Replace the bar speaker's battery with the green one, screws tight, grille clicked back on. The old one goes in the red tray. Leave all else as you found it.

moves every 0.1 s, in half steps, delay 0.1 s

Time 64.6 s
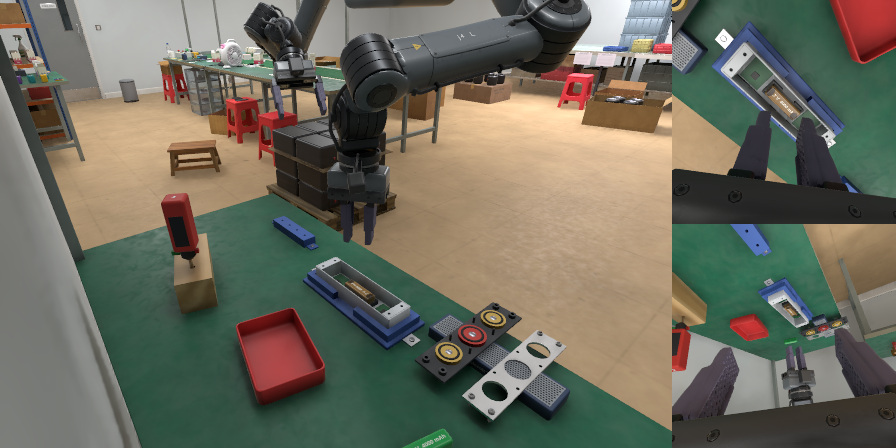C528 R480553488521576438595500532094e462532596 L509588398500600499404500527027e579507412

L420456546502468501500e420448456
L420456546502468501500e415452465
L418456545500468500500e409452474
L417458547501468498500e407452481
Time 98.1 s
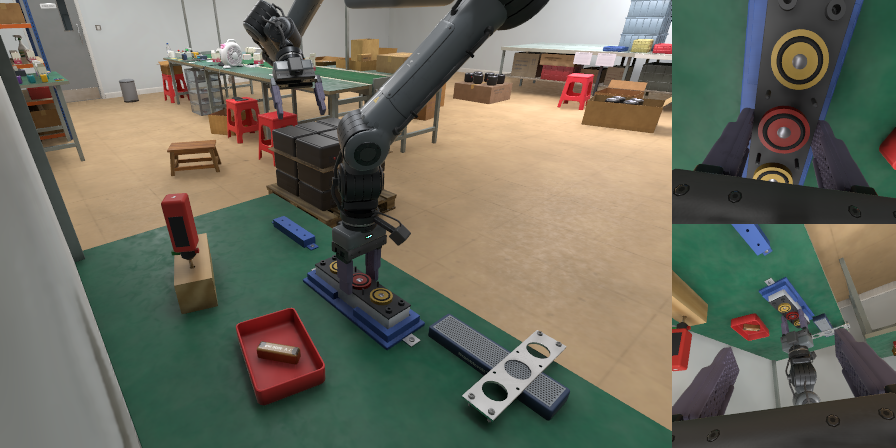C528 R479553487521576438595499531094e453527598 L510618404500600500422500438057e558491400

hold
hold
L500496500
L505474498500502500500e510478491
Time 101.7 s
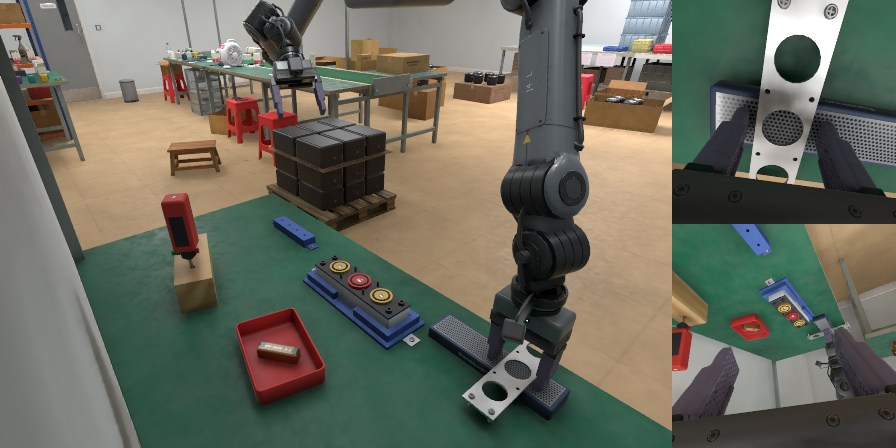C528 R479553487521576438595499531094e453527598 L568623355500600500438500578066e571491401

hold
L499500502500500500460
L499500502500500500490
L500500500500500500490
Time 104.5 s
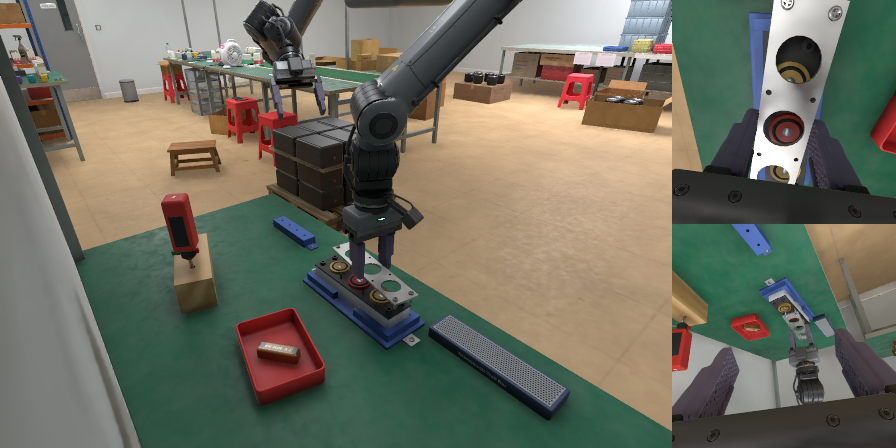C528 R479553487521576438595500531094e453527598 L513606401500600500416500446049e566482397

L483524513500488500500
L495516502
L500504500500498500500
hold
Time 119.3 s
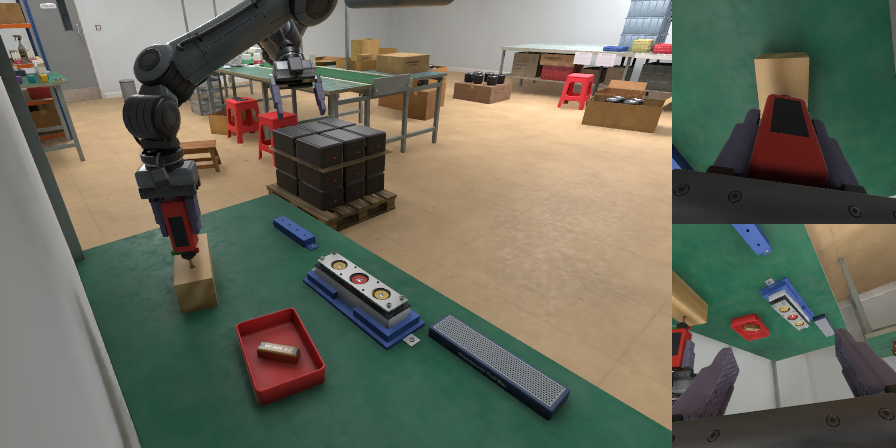C528 R479553487521576438595499531094e453527598 L425591412502600502401502488046e488490446

L501406498
L506398502
L535430510
L563468520500502500500e574466399
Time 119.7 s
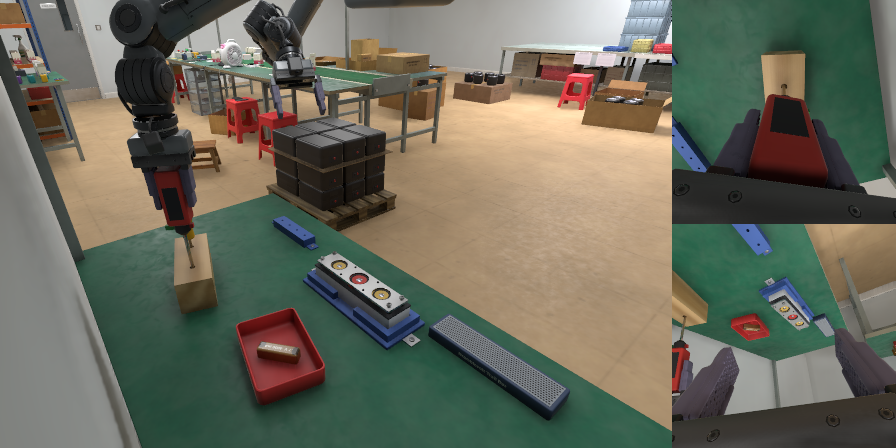C528 R479553487521576438595500531094e453527598 L426574412501600501401501487046e490473433

R507512481492504497500 L582490527
R511530453482510496500 L589496530502504501500
R517544430472514494500 L597502531502504501500
R520554416466518494500 L601506532500502500500
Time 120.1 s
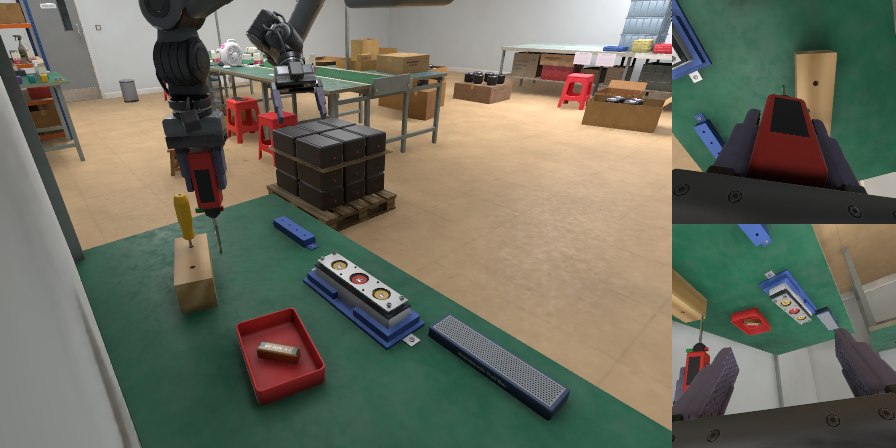C528 R480556482520572433596500528094e459530600 L442570417501600500401501489046e507468412

R517558412464520494500 L600508534500504500500
R514558414464522494500 L599506533
R512552419465522496500 L597504533
R512544432471518498500 L597506533501504498500
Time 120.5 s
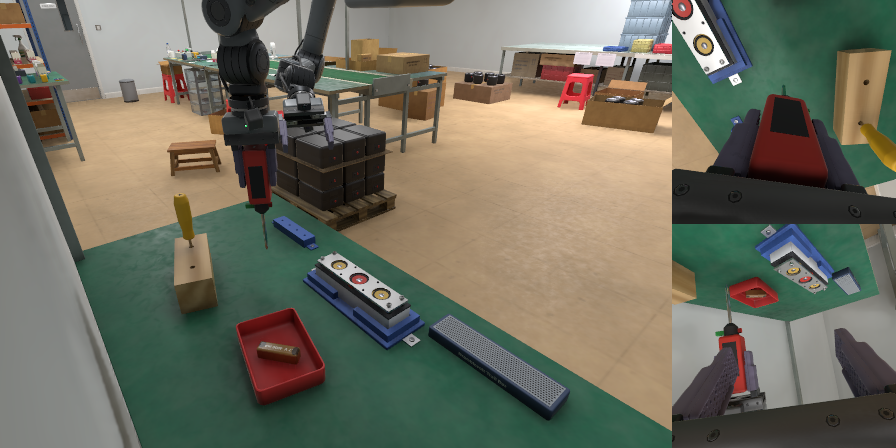C528 R484567466514554417599500517094e478538599 L462571423500600500400500491046e526468401

R507528458482512498500 L589506530
R502510484492506499500 L576504525500502500500
R499502497 L552502516
L521500507
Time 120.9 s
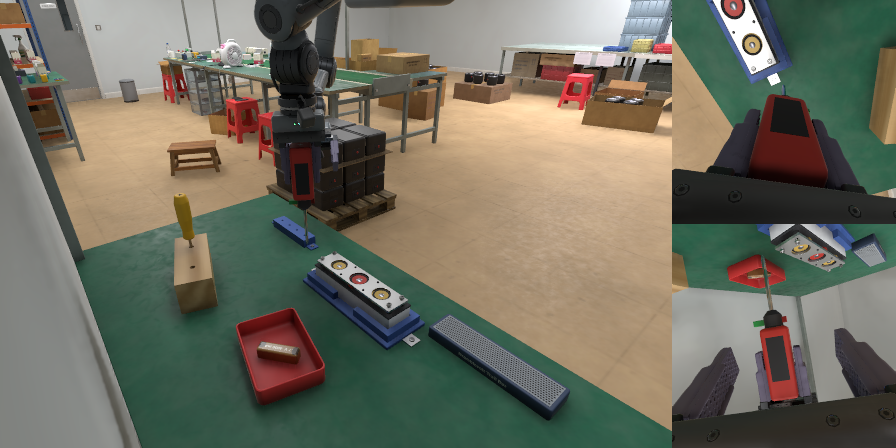C528 R486574454506538408600500506094e487541594 L483573429500600500400500493046e540469397

L502498501
hold
hold
B500500506
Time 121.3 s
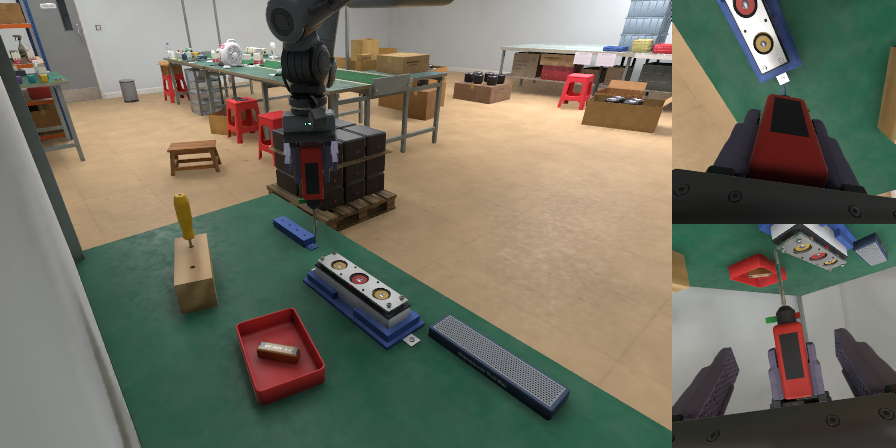C528 R486575454505538408600500506094e487541594 L487573431500600500400500493046e542469396

B500501519
B500501532
B500501533
B500500522
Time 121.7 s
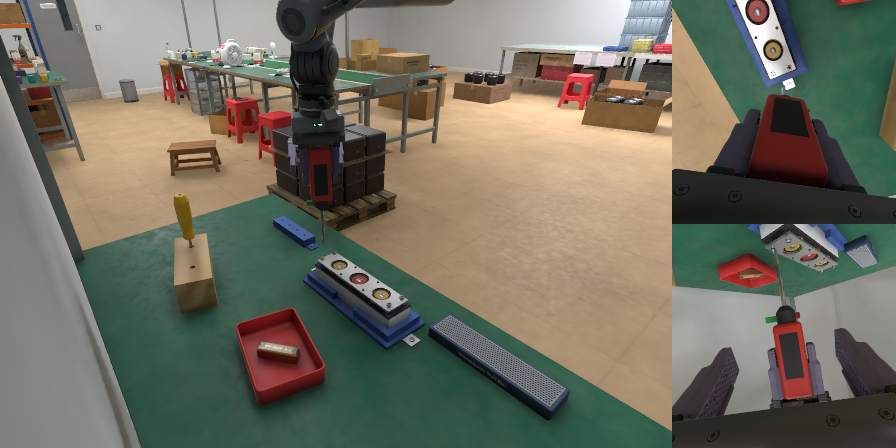C528 R490575451510538408599500511094e484541591 L493573428500600500401500488046e549469396

L497498501
hold
R498500499
hold
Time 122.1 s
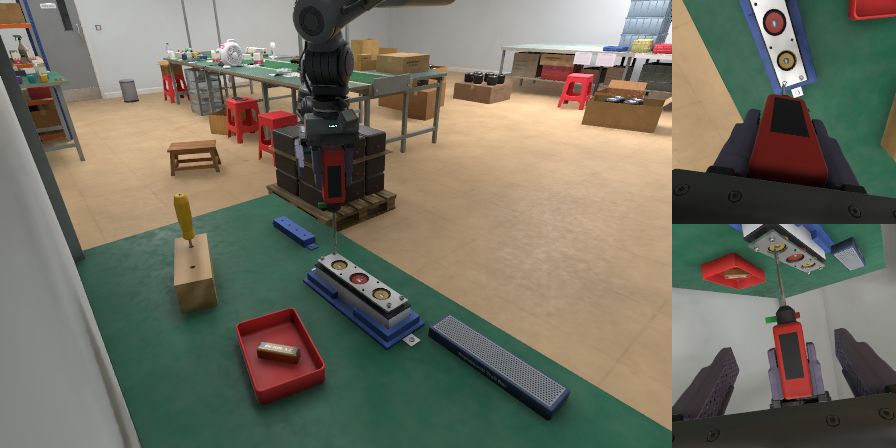C528 R494575449514538408599500515094e482541589 L497573426500600500401500484046e555469397

hold
hold
R508510477
R514520454
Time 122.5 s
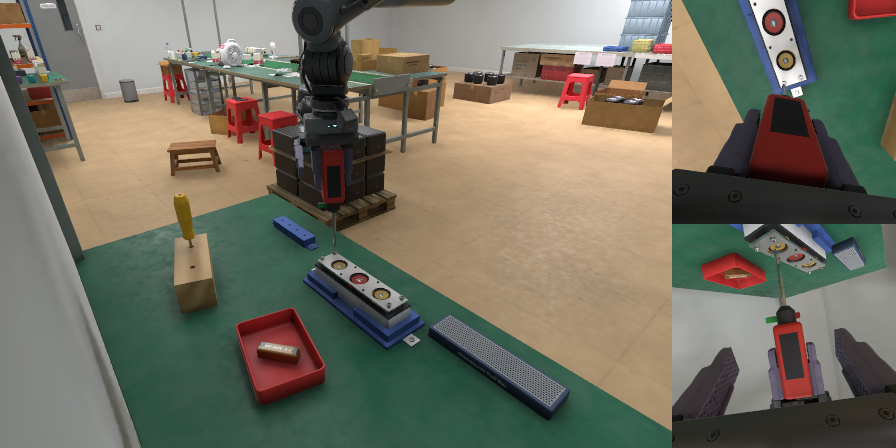C528 R494575448514538408599500515094e482541588 L497573426500600500401500484046e555469397

R521524435
R523528430
R519528435
R516524442
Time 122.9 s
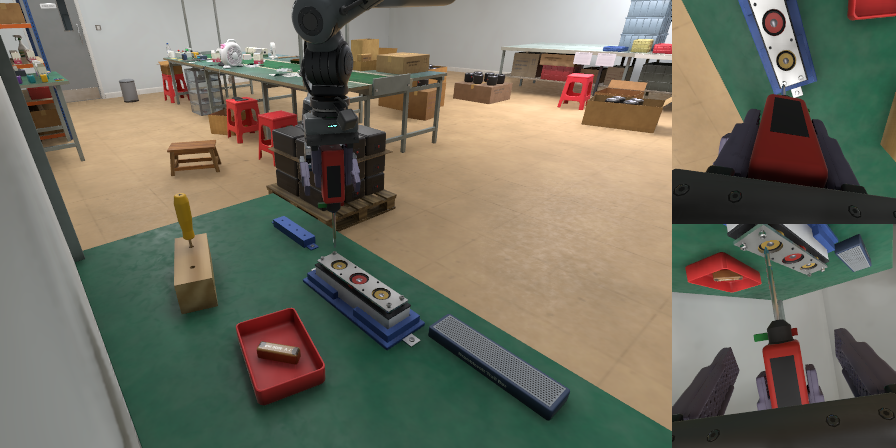C528 R498581434514538408599500515094e485541575 L497573426500600500401500484046e555469397

R512520453
R512516462
R511510481
R512502496
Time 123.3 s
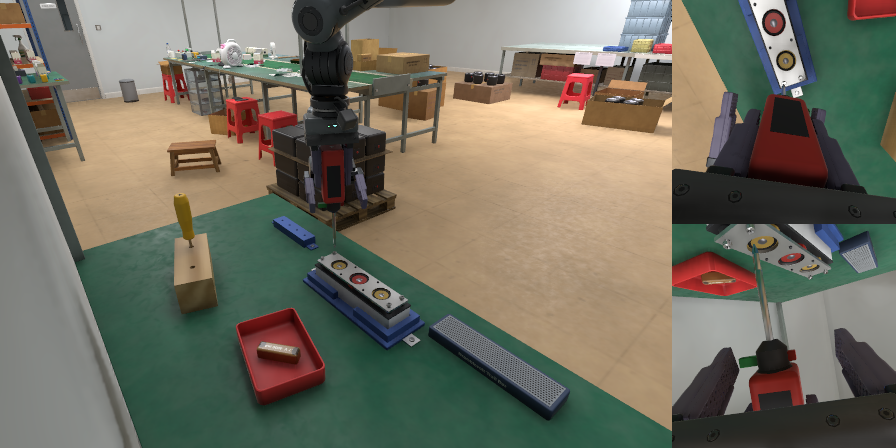C528 R501585424514538408599500515094e488539562 L497573426500600500401500484046e555469397

R514500503
R514500503
hold
hold
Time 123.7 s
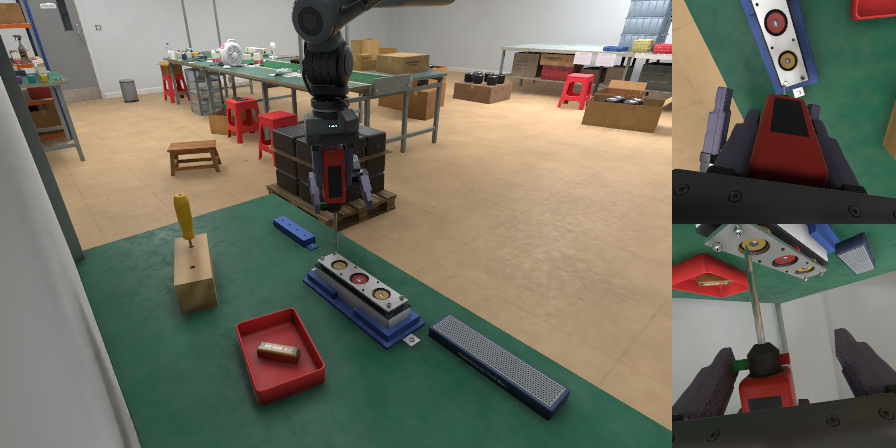C528 R503585424514538408599500515094e490539562 L498573426501600500401501484046e555469397

hold
R500500500
R497498503
R481492517
R464484536
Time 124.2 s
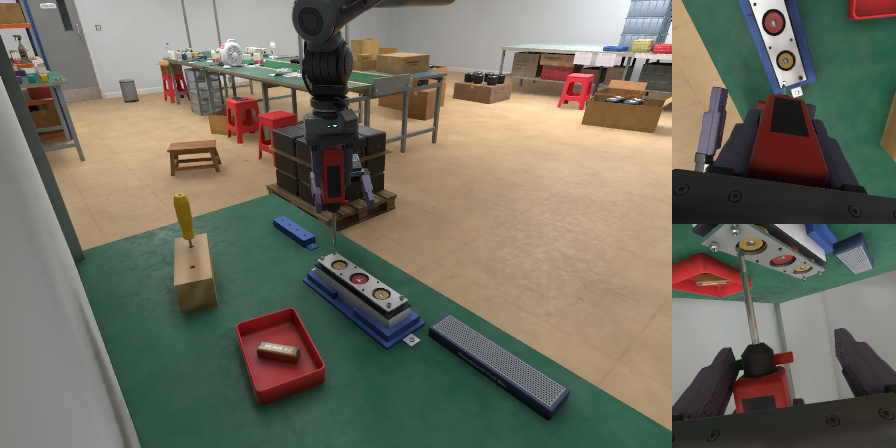C528 R504585425514538408599500515094e490540562 L497573426500600500401500484046e555469397

R461472560
R468464578502498501500 L499500502
R472460584509494503500 L500512500
R475454582517490506500 L500522500
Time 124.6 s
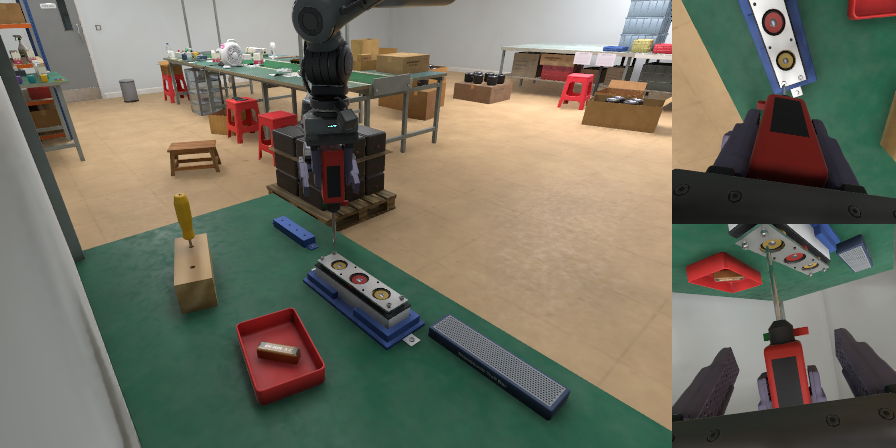C528 R496579437514539409599500515094e485541576 L497573426500600500401500484046e555469397

R477450581523486506500 L500524500
R477452581527484508500 L501522498
R477452581527484508500 L503520499
R479450584527486508500e432478518
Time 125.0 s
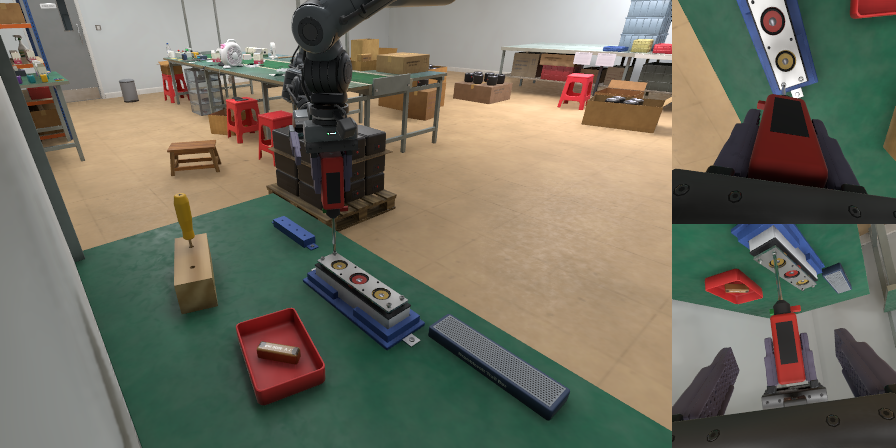C528 R491568456520554418597502525094e474539590 L497576426501600500401501484046e554471397

R479450584527486508500
R477452581525484507500 L504520501
R480458574523486506500 L504520501
R483466560520490505500e430462477
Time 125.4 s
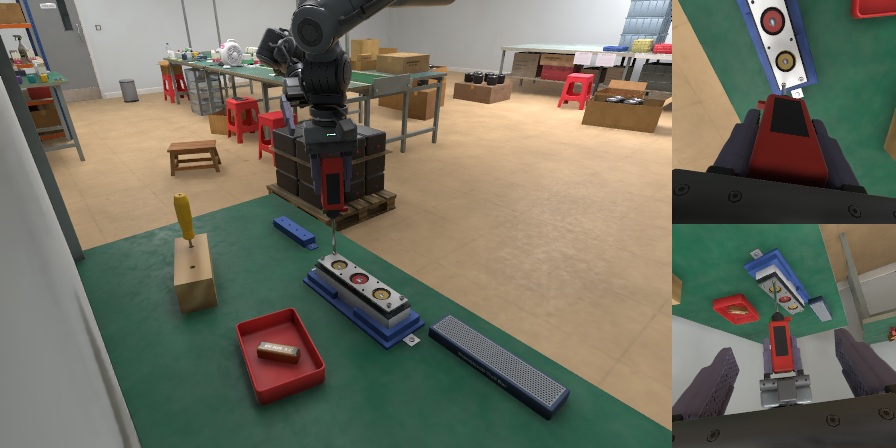C528 R487559472524568430594501534094e460533593 L497577426501600500401501484046e554471397

R490480535512494502500e449470482
hold
L504520501
hold
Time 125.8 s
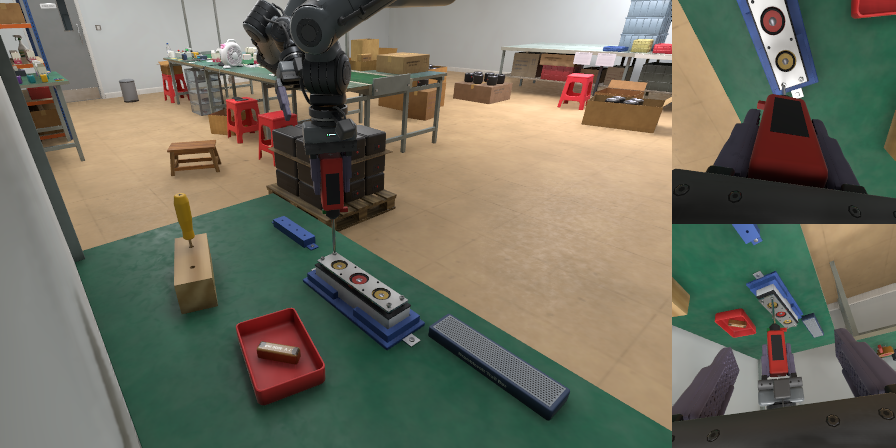C528 R484553482526576440592500540094e450528590 L497577426501600500401501484046e553471397

R499500502502500501500
hold
hold
hold
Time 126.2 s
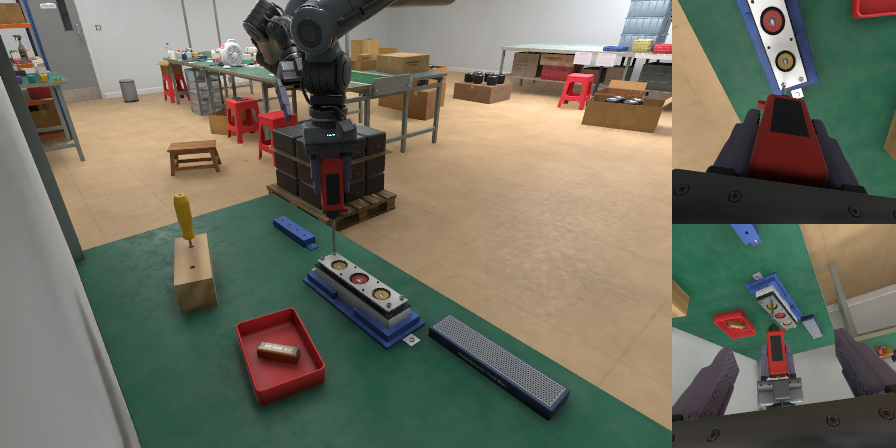C528 R484553482526576441592500540094e450528590 L497577426501600500401501484046e553471397

hold
hold
L504518501
L504518501
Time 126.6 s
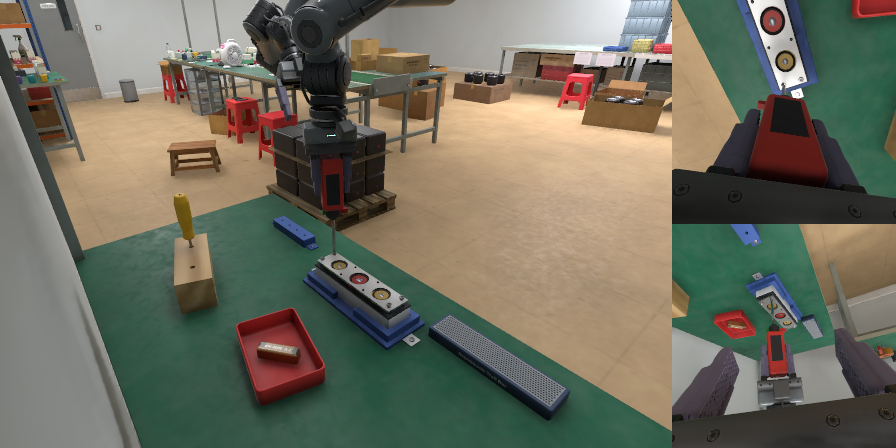C528 R484553482526576441592500540094e449528590 L497577426501600500401501484046e553471397

hold
L504518501
L504518501
hold
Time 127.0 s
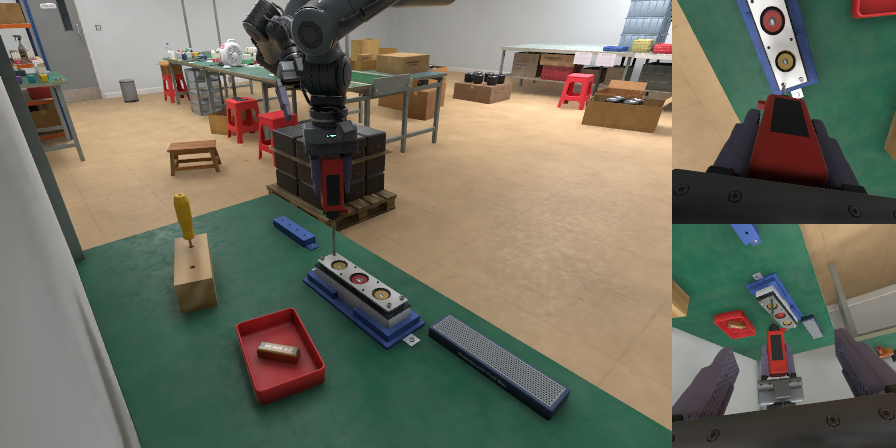C528 R484553482526576441592500540094e449528590 L497577426501600500401501484046e554472397

hold
L504518501499504502500
hold
hold
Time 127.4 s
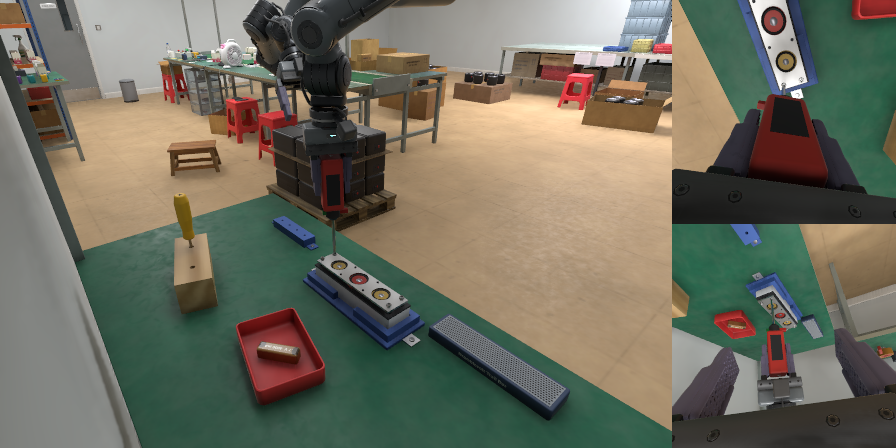C528 R484553482526576441592500540094e450528590 L497577426501600500401501483046e553472397

hold
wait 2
R501500504
hold
hold
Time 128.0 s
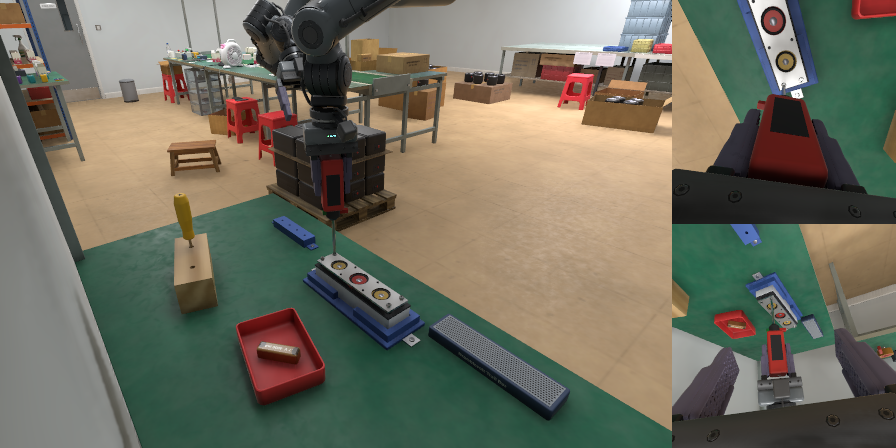C528 R484553482526576441592500540094e449528590 L497577426501600500401501483046e554472397

hold
L504508501497488501500
L504500501497474501500
L502488501499474502500
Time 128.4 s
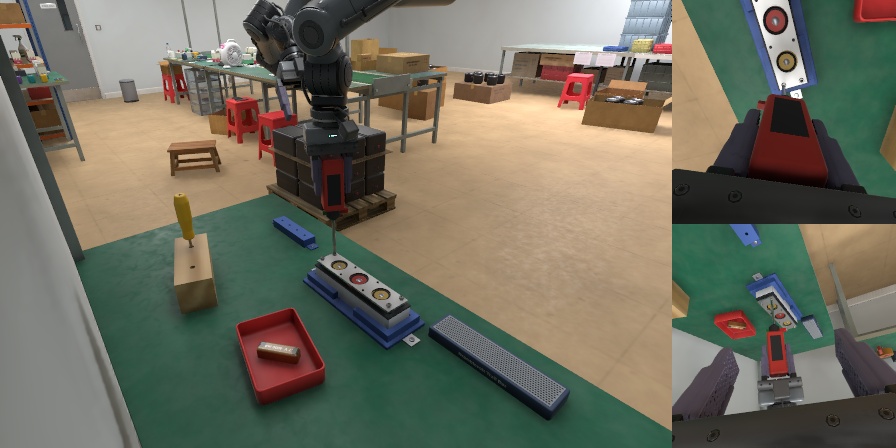C528 R484553483526576441592500540094e449528590 L497577426500600500402500480046e554472397

L499476497500484500500
L489476490500500500500
L476484483500516500500
R500502500 L471494479500524500500
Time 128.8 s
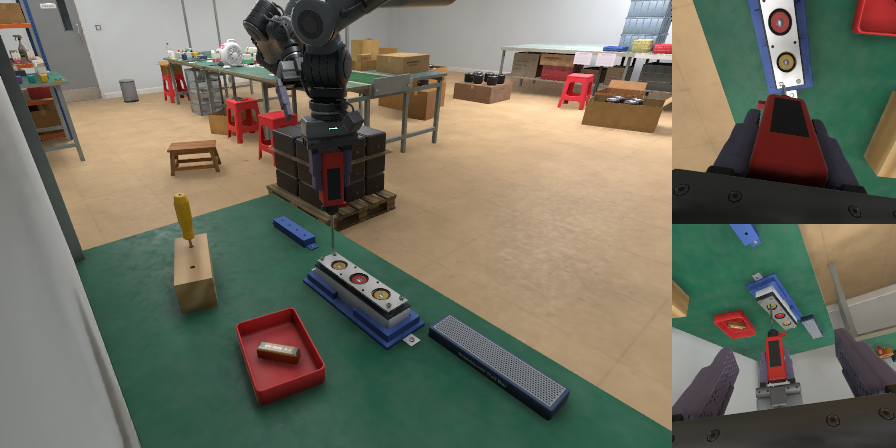C528 R484552483526576441592500540094e449528590 L496574425500600500404500471046e555471397

L472502477500524500500
L484512486500514500500
L496520494e489502502
L500524500
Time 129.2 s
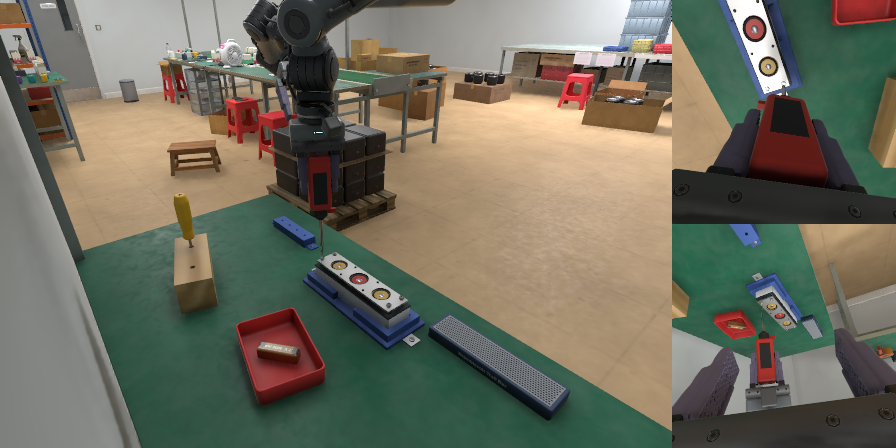C528 R484553483526576441592500540094e450528590 L491575421500600500401500484046e551471398

L500520500
L502520501
hold
hold
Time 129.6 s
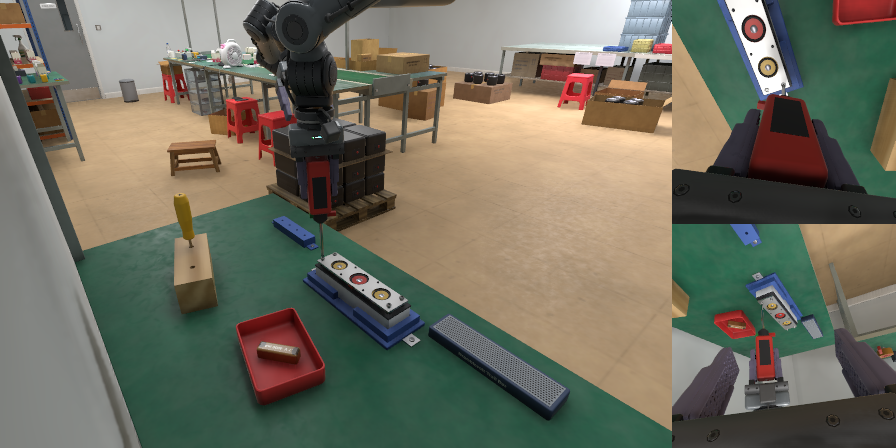C528 R484553482526576441592500540094e450528590 L491576421501600500401501484046e550471398

L504520501
hold
hold
hold
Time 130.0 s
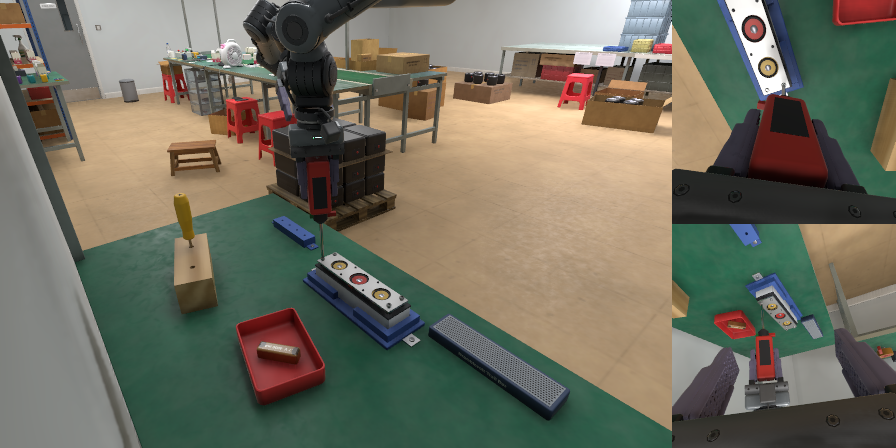C528 R484553482526576441592500540094e450528590 L491576421501600500401501484046e550471398

L504520501
L504520501
hold
hold
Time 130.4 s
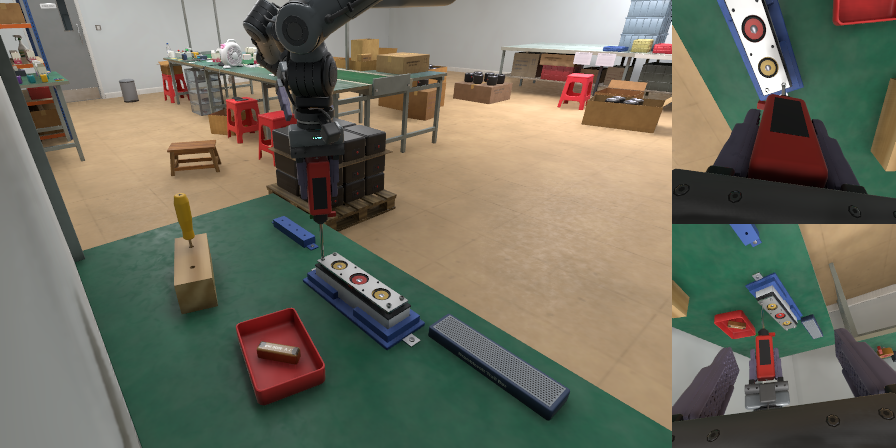C528 R484553482526576441592500540094e450528590 L491577421501600500401501484046e550471398

L503520503
hold
L504520501
L504520501
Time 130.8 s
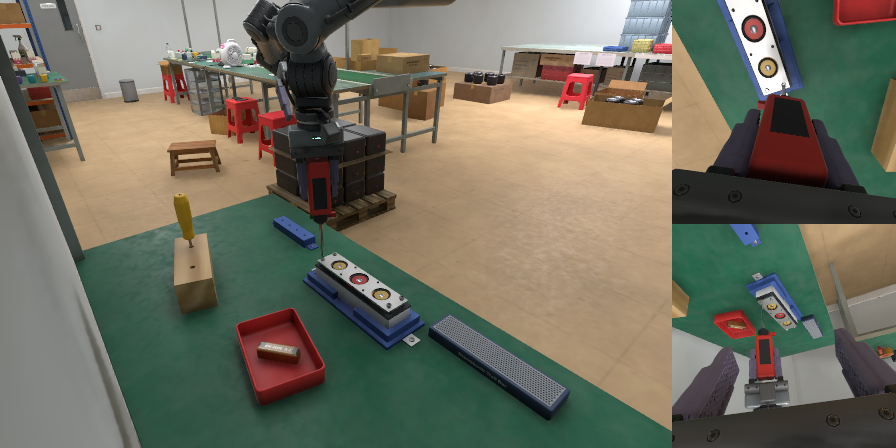C528 R484553482526576441592500540094e450528590 L491577421501600500401501484046e549471398

L504520501499500502500
hold
hold
hold
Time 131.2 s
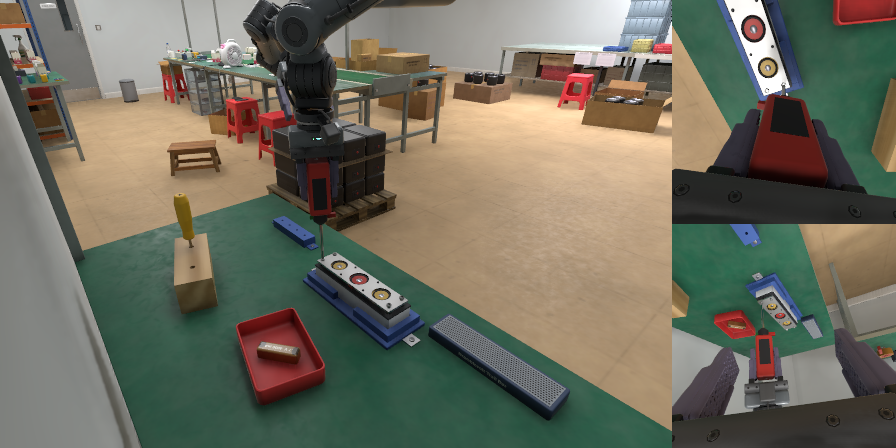C528 R484553482526576441592500540094e450528590 L491577421501600500401501484046e550471398

hold
L504520501
hold
hold
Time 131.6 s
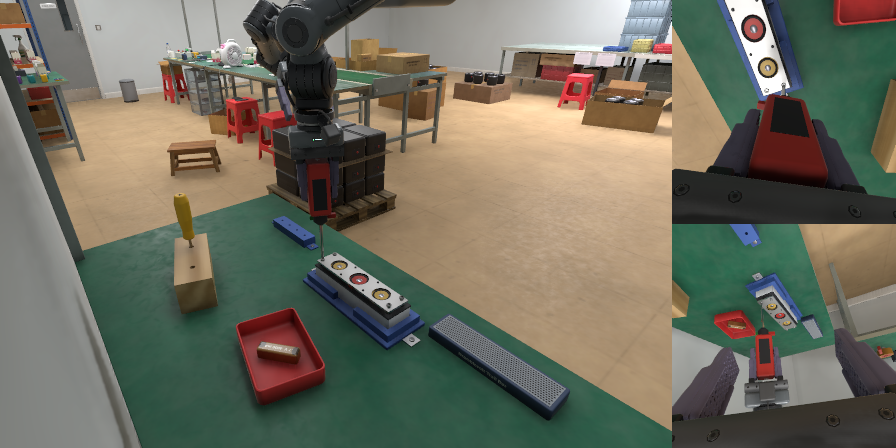C528 R484553482526576441592500540094e450528590 L491577421501600500401501484046e550471398

hold
hold
hold
hold
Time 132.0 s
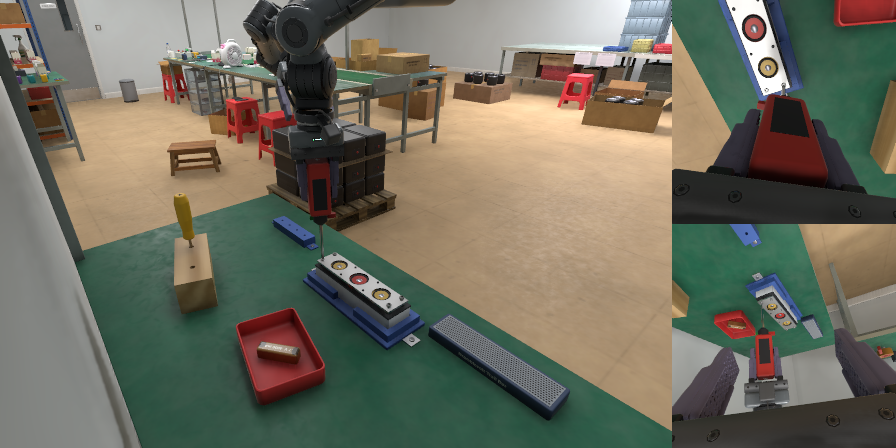C528 R484553482526576441592500540094e450528590 L491577421501600500401501483046e549471398

L503510503497488501500
L503500503497474501500
L504488501499474502500
L504476495500484500500
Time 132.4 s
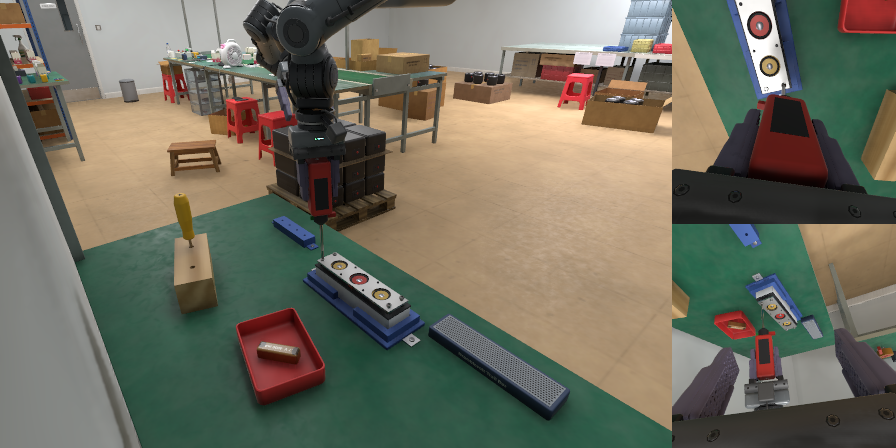C528 R484553483526576441592500540094e449528590 L491577421500600499404500471046e550472398

L514474479500494500500
L531480462500502500500
L551490440500508500500
L560498426500512500500
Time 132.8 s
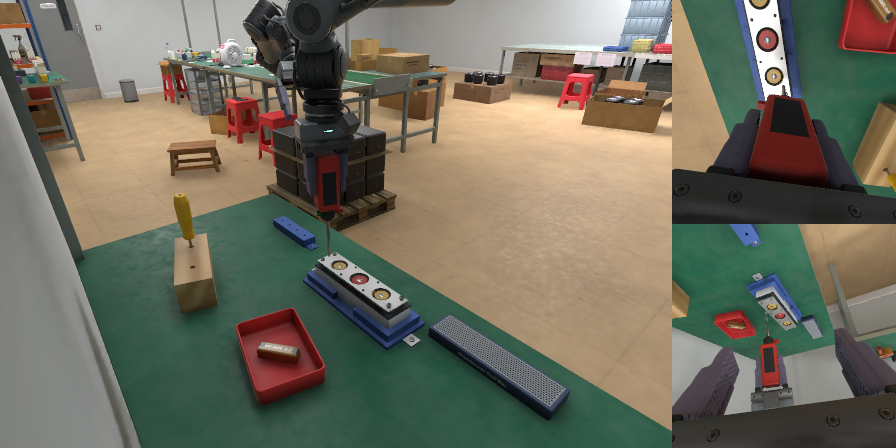C528 R484553483526576441592500540094e449528590 L495573417500600499405500468046e556469397

L565500419500512500500
L567500420500512500500e563482501
L567502420500512500500
L564502421500510500500
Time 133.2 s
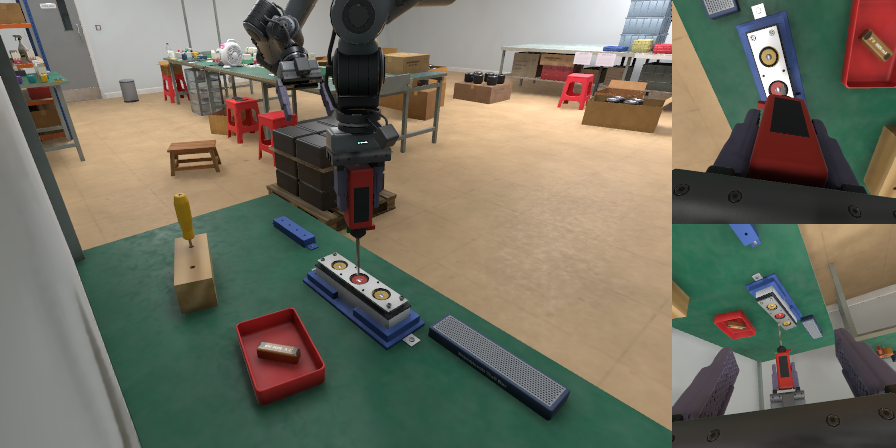C528 R484553483526576441592500540094e449528590 L510573398500600500402500478046e572466396

L557500431500508500500
L545500446498508499500
L526500469
L508500490500502500500
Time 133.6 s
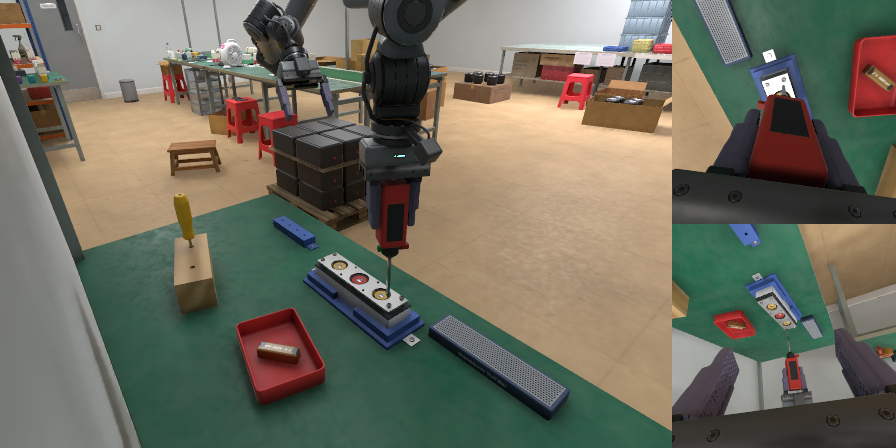C528 R484553483526576441592500540094e449528590 L521573384500600500401500484046e582465397

L498498499
hold
hold
hold
L498508499
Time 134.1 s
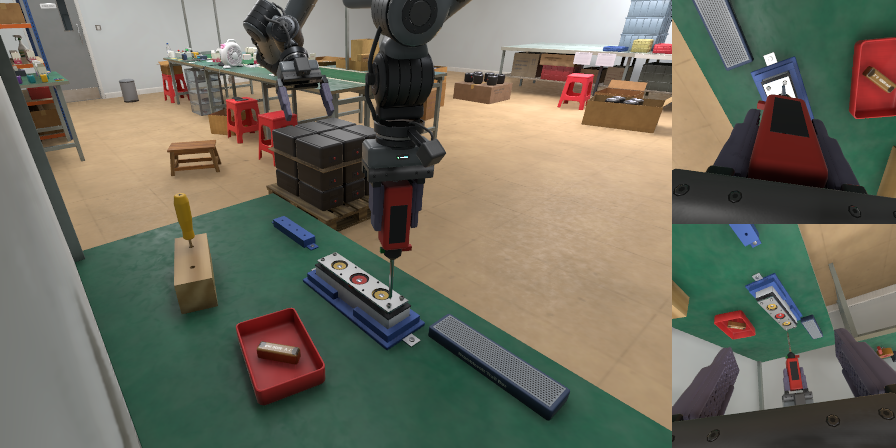C528 R484553483526576441592500540094e450528590 L522573383500600500401500485046e583465398

L497520497
L499524497
L500522500
L501520503
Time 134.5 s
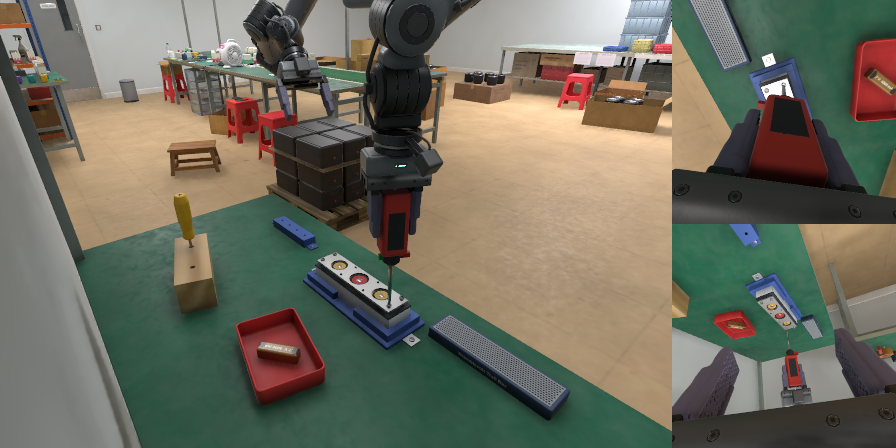C528 R484553482526576441592500540094e450528590 L521576383500600500401500485046e581466397

hold
hold
L503520503
hold
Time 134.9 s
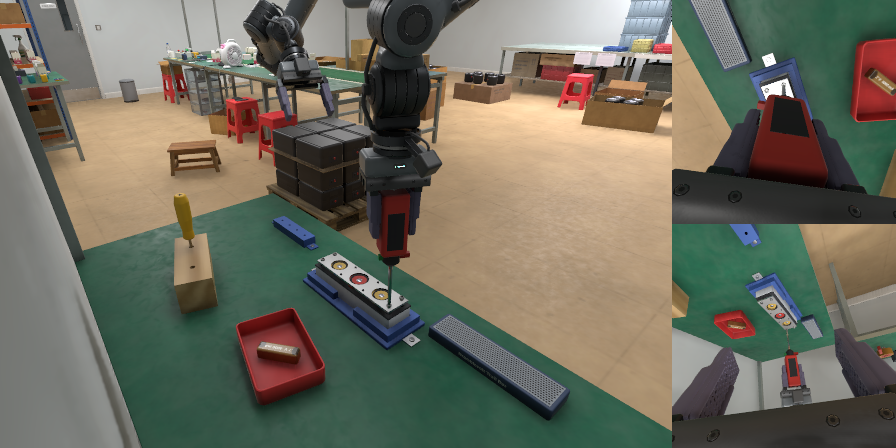C528 R484553482526576441592500540094e450528590 L521576382501600500401501485046e580466397

hold
hold
L503520503
L503520503
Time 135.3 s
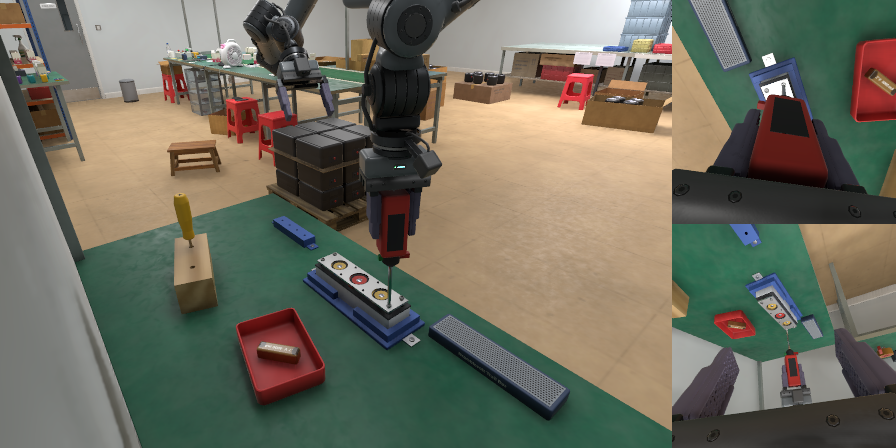C528 R484553482526576441592500540094e450528590 L521577382501600500401501485046e580466397

hold
hold
L503520503
hold
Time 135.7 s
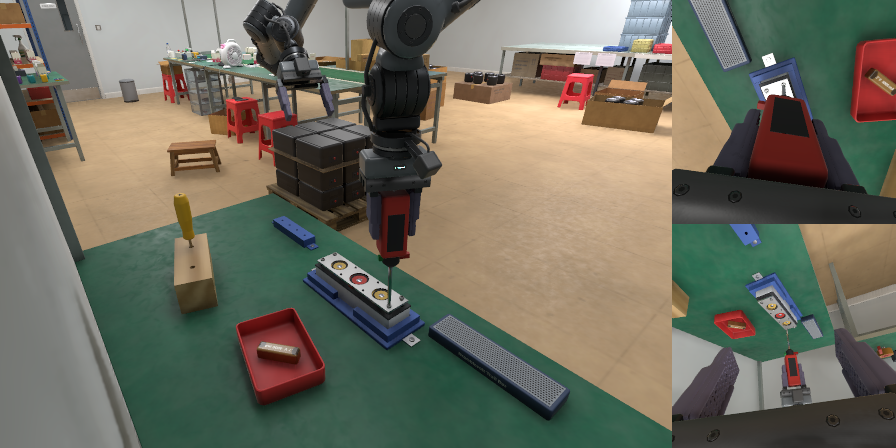C528 R484553482526576441592500540094e450528590 L521577382501600500401501485046e580466397

hold
L502520505
hold
hold
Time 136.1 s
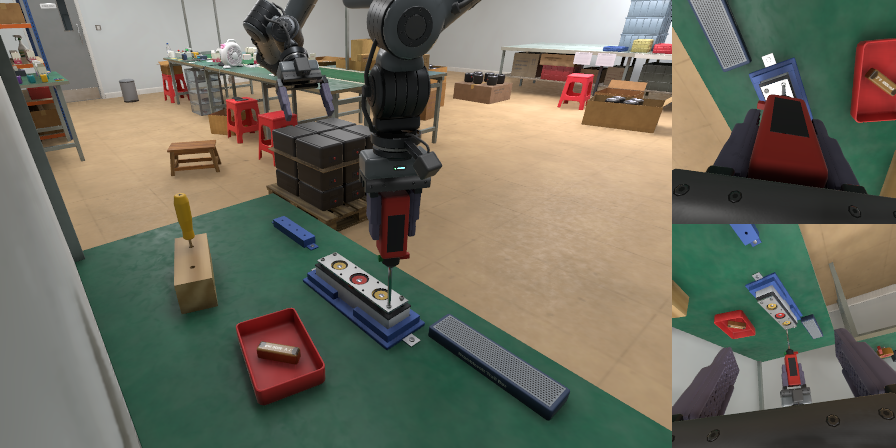C528 R484553482526576441592500540094e450528590 L521577382501600500401501485046e580466397

hold
hold
L503520503
hold
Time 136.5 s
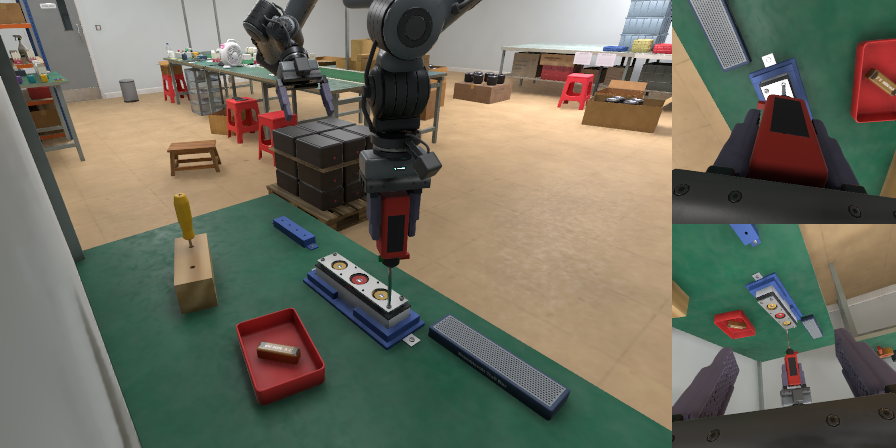C528 R484553482526576441592500540094e450528590 L521577383501600500401501485046e580466397

hold
hold
hold
hold
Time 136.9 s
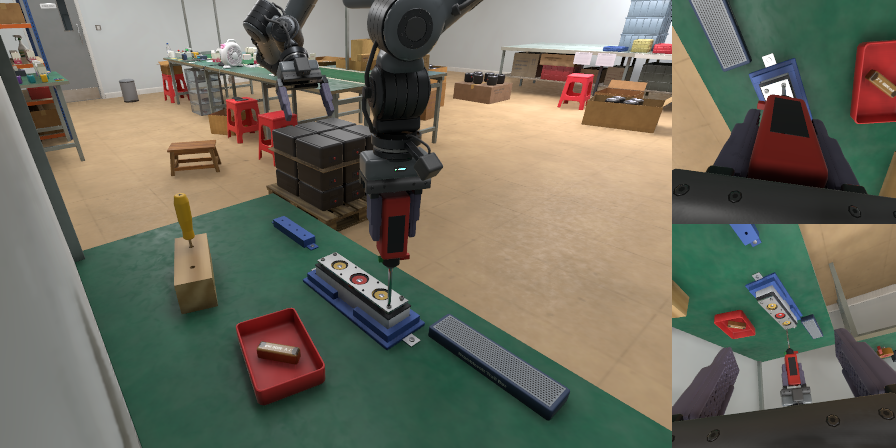C528 R484553482526576441592500540094e450528590 L521577383501600500401501483046e580466397

hold
hold
hold
L501508503499488502500
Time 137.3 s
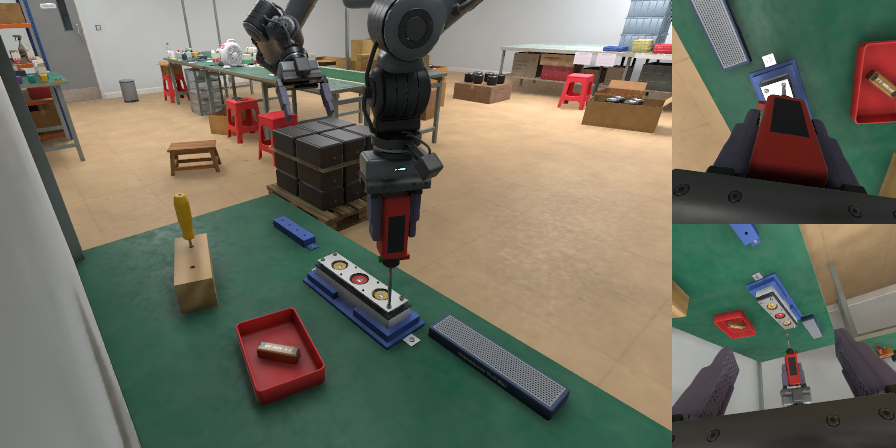C528 R484553482526576441592500540094e450528590 L521577382500600500401501483046e580466397

L501498503499474502500
L501486503499476502500
L503476503500484500500
L510476508500500500500
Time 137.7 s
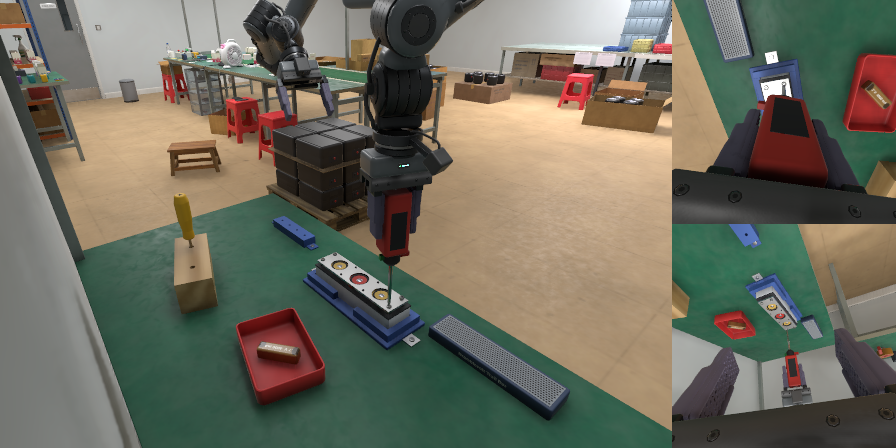C528 R484553483526576441592500540094e449528590 L522576383500600500405500469046e582466398

L519484518500516500500
L528494523500524500500
L529502521500524500500
L517512512500516500500
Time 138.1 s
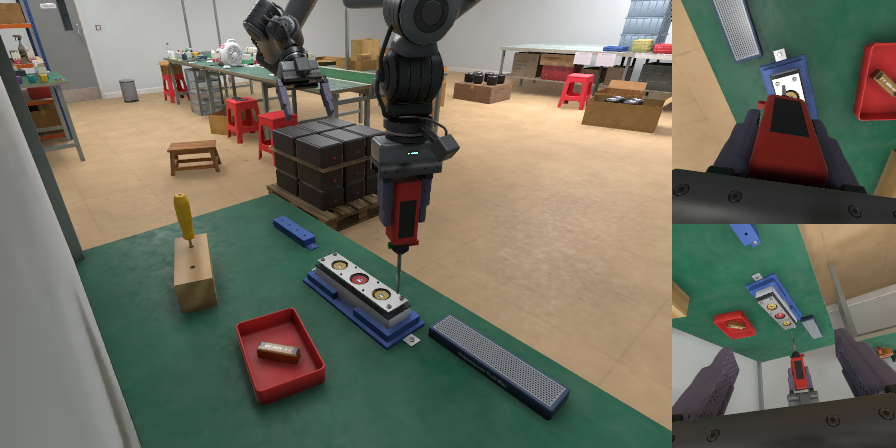C528 R484553483526576441592500540094e449528590 L525573386500600500402500478046e587465399

L505520504
L500522500e482504496
L500522500
L499520502
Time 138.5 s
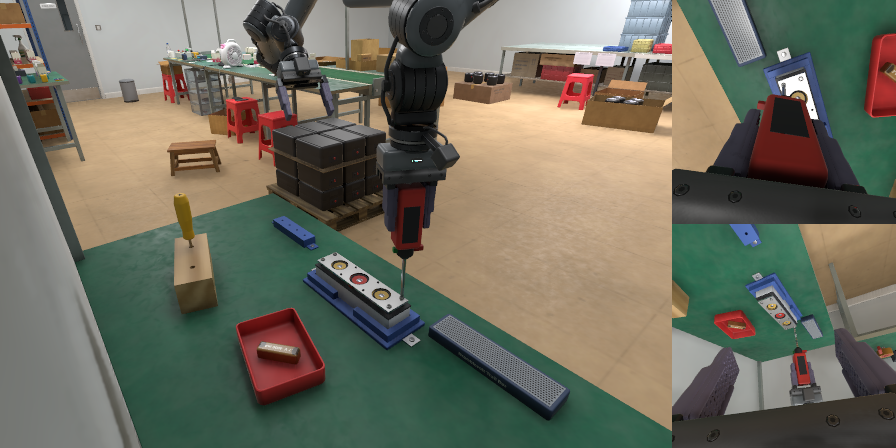C528 R484552482526576441592500540094e450528590 L528576388500600500401500485046e588465399

hold
hold
hold
L501520503
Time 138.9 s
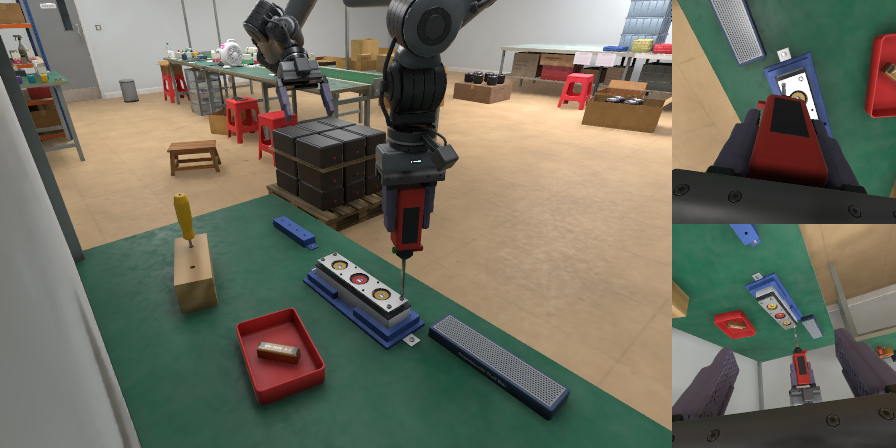C528 R484553482526576441592500540094e450528590 L528576388501600500401501485046e587465399

hold
hold
hold
hold
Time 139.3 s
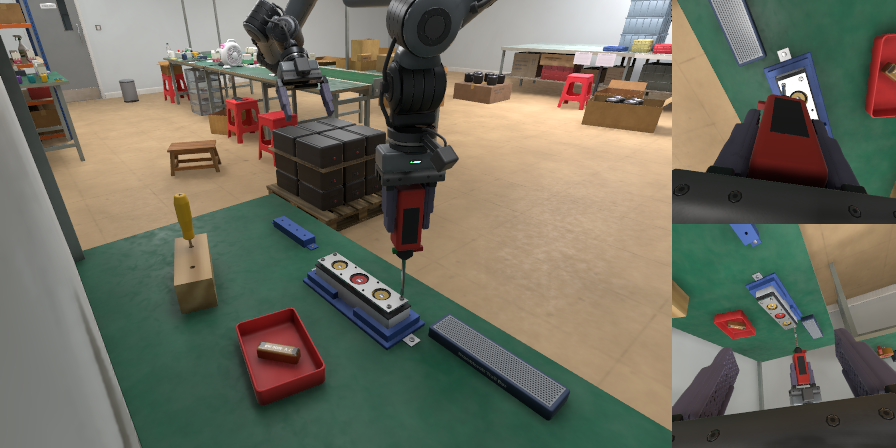C528 R484553482526576441592500540094e450528590 L528577387501600500401501485046e586465399

L503520503
hold
hold
L501520504
